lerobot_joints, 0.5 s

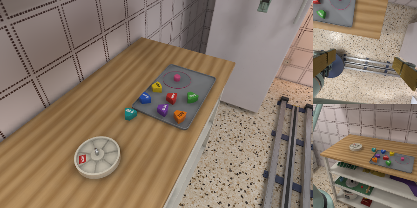R joints 45 25 99 0 56 -47, 550 -516 337, 0 0 -100, 4 -100 0, 163. Torso joints 160. Camera 508 444 611, 34 -64 -69, -88 -48 1
{"j1.pos": 44.8, "j2.pos": 25.5, "j3.pos": 99.0, "j4.pos": 0.0, "j5.pos": 55.6, "j6.pos": -47.1, "grip.pos": 93, "t1.pos": 159.6}

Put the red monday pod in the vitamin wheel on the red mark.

{"j1.pos": 36.0, "j2.pos": 26.8, "j3.pos": 105.6, "j4.pos": -0.1, "j5.pos": 47.4, "j6.pos": -63.5, "grip.pos": 46, "t1.pos": 159.6}
